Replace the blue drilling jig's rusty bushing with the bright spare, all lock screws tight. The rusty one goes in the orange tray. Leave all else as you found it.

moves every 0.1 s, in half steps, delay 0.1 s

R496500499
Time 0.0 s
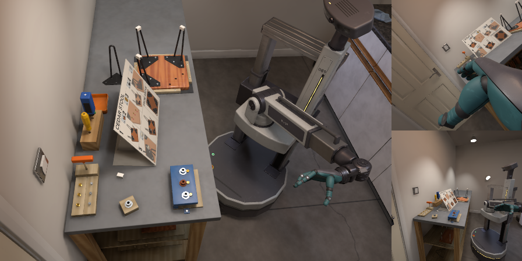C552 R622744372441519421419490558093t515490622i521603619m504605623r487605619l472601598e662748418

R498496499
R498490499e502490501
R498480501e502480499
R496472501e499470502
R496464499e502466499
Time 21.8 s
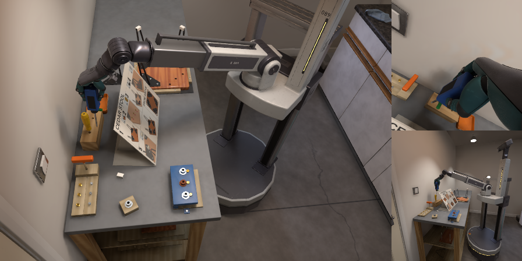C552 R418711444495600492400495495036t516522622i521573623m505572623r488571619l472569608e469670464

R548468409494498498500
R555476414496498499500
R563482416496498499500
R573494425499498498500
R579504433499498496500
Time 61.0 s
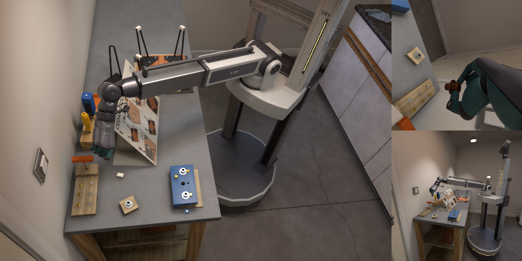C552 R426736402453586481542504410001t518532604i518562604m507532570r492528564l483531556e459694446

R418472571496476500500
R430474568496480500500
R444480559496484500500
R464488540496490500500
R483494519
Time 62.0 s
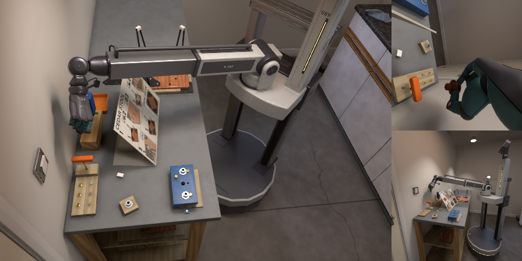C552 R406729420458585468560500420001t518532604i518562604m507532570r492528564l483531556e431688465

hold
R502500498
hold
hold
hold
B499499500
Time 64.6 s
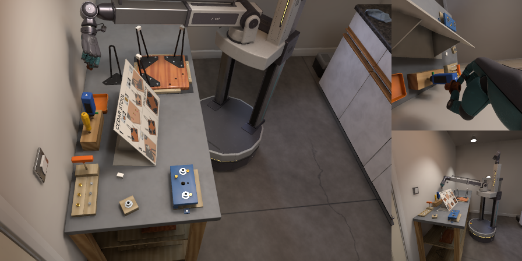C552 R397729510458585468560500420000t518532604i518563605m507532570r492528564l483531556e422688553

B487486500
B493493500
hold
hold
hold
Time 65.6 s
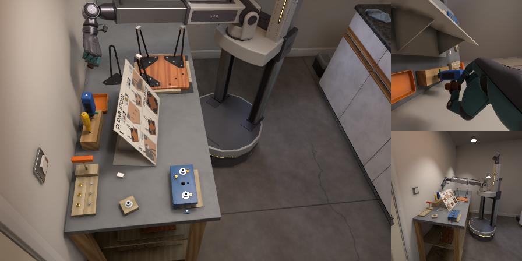C552 R395736516456584469558500418000t518532604i518563605m507532570r492528564l483531556e421693562

R487588491496510504500
R487588491496510504500
R487586491496510504500
R486584493498510504500
R492574496
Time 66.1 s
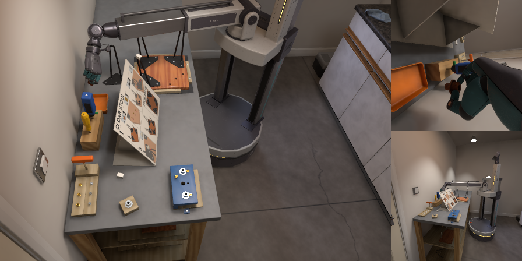C552 R391760514451582470550499413000t518532604i518563605m507532570r492528564l483531556e422714561

R498564498
R500558500
R500556500
R500548500
R500536500
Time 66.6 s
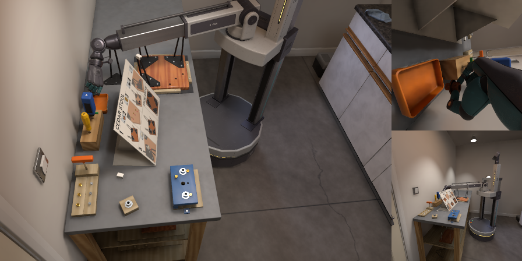C552 R390777513450581471549499413000t518532604i518563605m507532570r492528564l483531556e422730560

R500518500
hold
hold
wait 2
R500510498
R500520498
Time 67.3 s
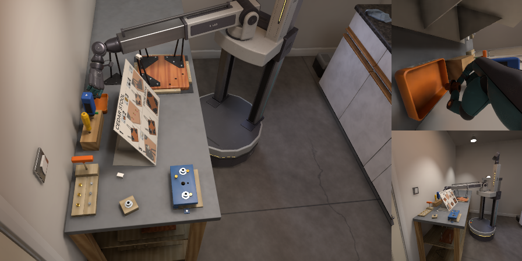C552 R390780513450581471549499413000t518532604i518563605m507532570r492528564l483531556e422734560

R500526500
R500530500
R500534500
R500534500498500500500
R500530500
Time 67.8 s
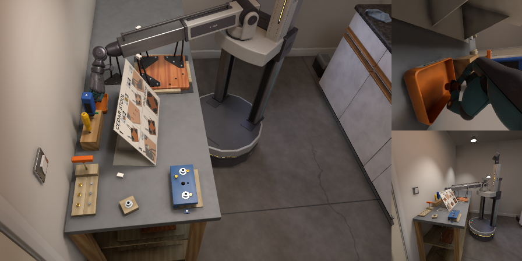C552 R390788513450581471549499413000t518532604i518563605m507532570r492528564l483531556e422741560

R500524500
R500516500t498504497i502492496
R500510500
R500506500
R500504500
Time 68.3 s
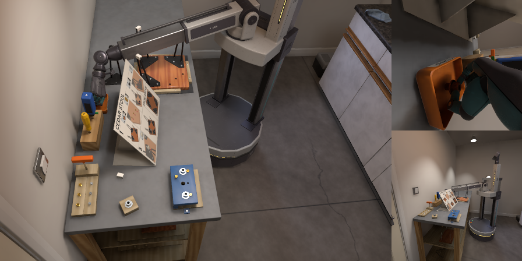C552 R390794513450581470549498413000t517532604i519563605m507532570r492528564l483531556e422747560

hold
R500502498
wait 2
Rt500503498i501494497
Rt500501499i500498499r500500499
Rt500499500i500501500r500500501l500500501
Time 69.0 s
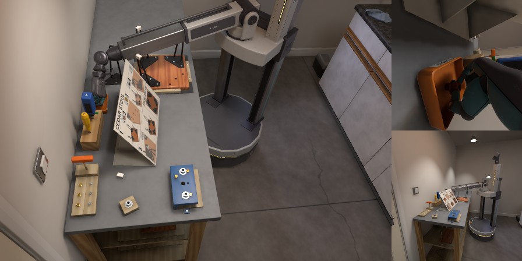C552 R390794513450581470549498413000t517532604i519563605m507532570r492528564l483531556e422747560

Rr499500500l500500499
Rt500499500i500501500r500500499l500500499
Rt500498500r500500499l501500500
Rt500496501i500503500l500500501
Rt499492501i499507500m500501505r500500503l500500505
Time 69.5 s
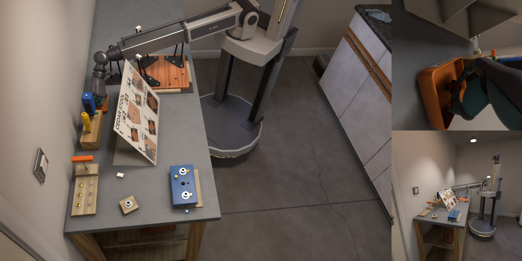C552 R390794513450581470549498413003t517531604i519565605m507532570r492528564l483531555e422747560

Rt500494500m500502509r500499505
Rm500502509r500502508l500500506
R500498500t501500499i499501500m500503509r500501506l500501509
R500486500m500502507r500503507
R500472500m500501506
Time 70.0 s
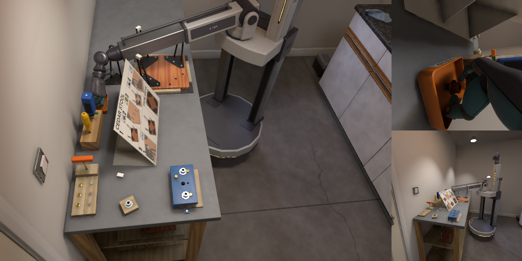C552 R390794513450581470549499413015t517524604i518572605m507535580r492529572l483531563e422747560

R500456500m500501502l500501502
R500440500m499501502r499501502l500501503
R500420500
R500408498
R503400490500502502500m500500501
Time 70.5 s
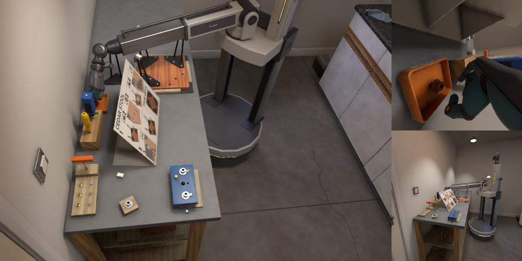C552 R390780513450581471549499413015t517524604i517572605m506536586r491532578l482533569e422735560

R505398480500504502500l500500501
R510400465500508502500
R513404453500510502500
R517406445500510502500
R523412447500510502500
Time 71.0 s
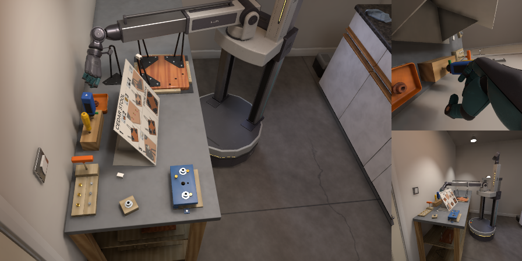C552 R392753506447580473544500410015t517524604i517572605m506536587r491532579l482533570e427711554

R533430454498510504500
R534452464496510506500
R523476479
hold
hold
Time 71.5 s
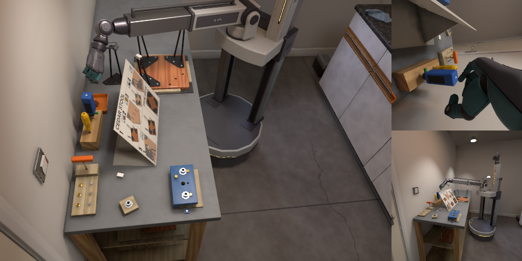C552 R399737496442578477536499407015t517524604i517572605m506536587r491532579l482533570e437698545

hold
hold
hold
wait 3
B502502500
B507508500
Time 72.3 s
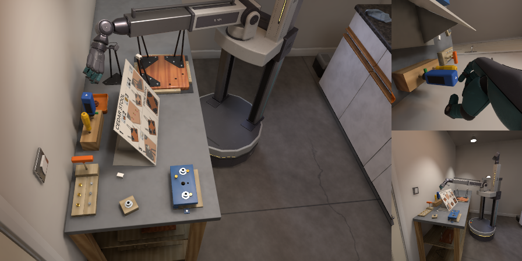C552 R399737496442578477537499407015t517524604i517572605m506536587r491532579l482533570e437698545

B515517500
B524525500
B531533500
B536539500
B540543500
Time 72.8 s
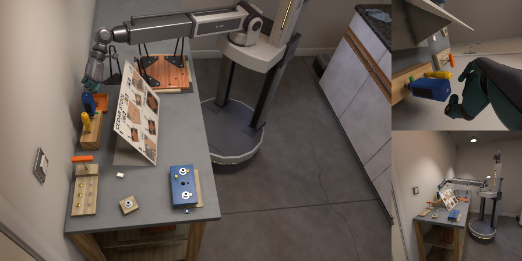C552 R401737479443578477537499407015t517524604i517572605m506536587r491532579l482533570e438698530

B543546499
B544548499
B543547500
B541544500
B537540500
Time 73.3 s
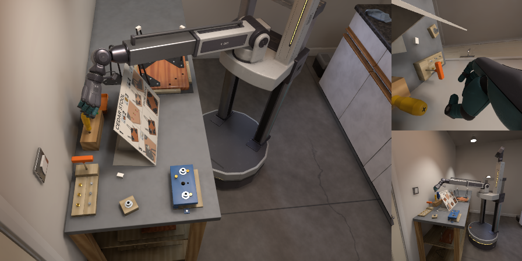C552 R405737445442578477537499407015t517524604i517572605m506536587r491532579l482533570e442698497

B531534500
B525527500
B517518500
R498498506 B508509500
hold
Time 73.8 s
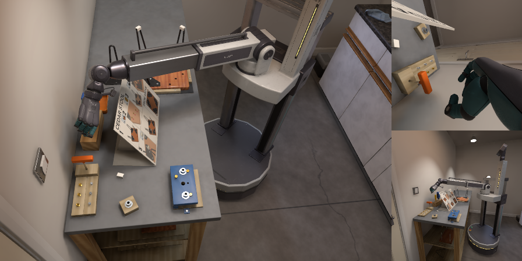C552 R407738425442579477536500407015t517524604i517572605m506536587r491532579l482533570e445698475

hold
hold
hold
hold
hold
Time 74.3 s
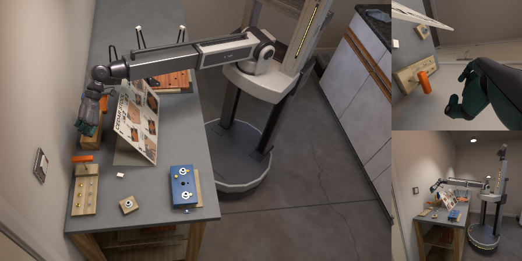C552 R407737425442578477537499407015t517524604i517572605m506536587r491532579l482533570e445698474

R508500472502504496500
R518502443504508492500
R529508420507510490500
R538516406507512490500
R544524403507514490500
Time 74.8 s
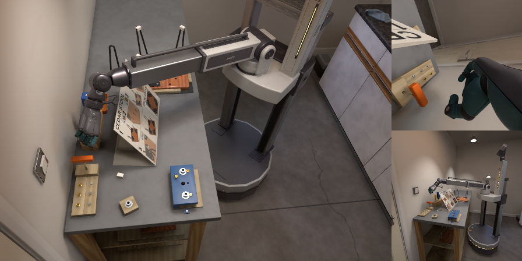C552 R412739412446582483531501405015t517524604i517572605m506536587r491532579l482533570e447697463

R550532407507514488500
R555544419505514488500
R558554429505514488500
R564562440503514488500
R565570452501514490500
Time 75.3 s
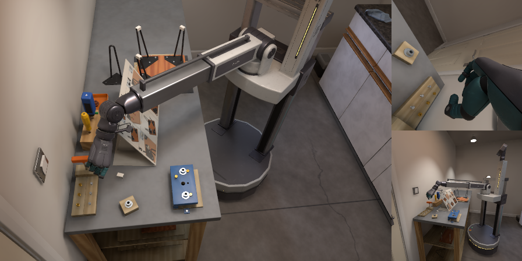C552 R427751390454589495518504402015t517524604i517572605m506536587r491532579l482533570e459704438

R564576462498514492500
R564580468498514492500
R562582474496514492500
R555582477494512492500
R543574483496510494500
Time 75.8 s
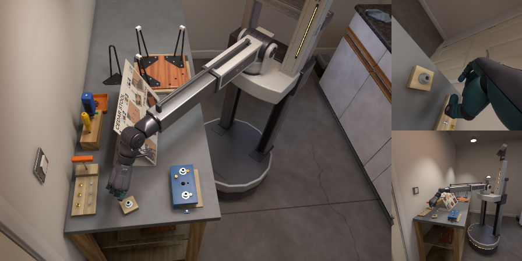C552 R445773381461592500504501400015t517524604i517572605m506536587r491532579l482533570e475721428

R529562490498508496500
R514546495
R502530498
R498514500
R498504502
